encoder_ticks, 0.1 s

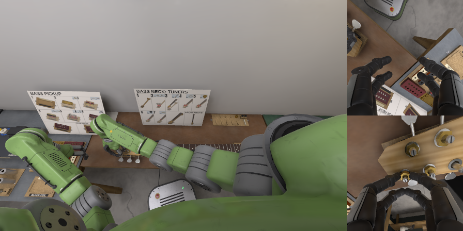R joints -48 31 13 53 149 123 -51, 397 233 64, -17 11 -98, -53 -85 0, 14, tips 18 -15 146, 18 15 146, -18 5 143, -18 -7 143. L joints 35 -25 73 65 121 147 19, 386 411 134, 0 0 -100, -39 92 0, 55, tips 19 36 147, 18 -36 147, -18 -36 147, -18 35 147. Torso joints 839. Base. Head -16 57. Camera 100 -17 792, 52 -15 -84, -28 -96 0
1498,2406,2193,2655,3743,3449,1469,14,18,-15,146,18,15,146,-18,5,143,-18,-7,143,2447,1758,2873,2789,3422,3721,2259,55,19,36,147,18,-36,147,-18,-36,147,-18,35,147,839,0,0,2048,1866,2697

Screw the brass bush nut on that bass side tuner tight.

1497,2361,2186,2741,3770,3389,1839,0,18,-4,142,18,-2,139,-18,-1,140,-18,0,141,2448,1759,2873,2789,3423,3721,2259,55,19,36,147,18,-35,146,-18,-36,147,-18,35,147,839,0,0,2048,1866,2697
